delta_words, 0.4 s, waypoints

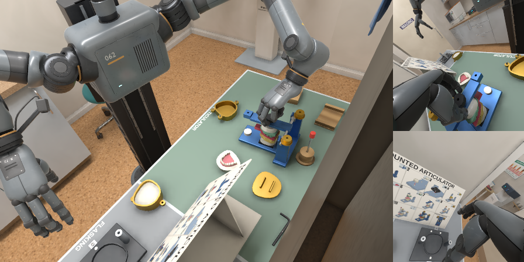R -356 456 249, 0 100 1, 49 1 -87, 96, tips 17 -13 122, 29 106 123, 6 107 125, -18 107 121. L 159 628 587, -3 100 -2, 86 3 51, 36, tips 17 -20 123, 26 -73 124, 6 -73 124, -13 -40 66. Base. Camera 766, -10 75 66, 99 14 0

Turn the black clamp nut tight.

R away 1 tipaway 0t500500500 L left 2 ccw 42 close 1t500500500i501500500m500500500r500500500 B500500500
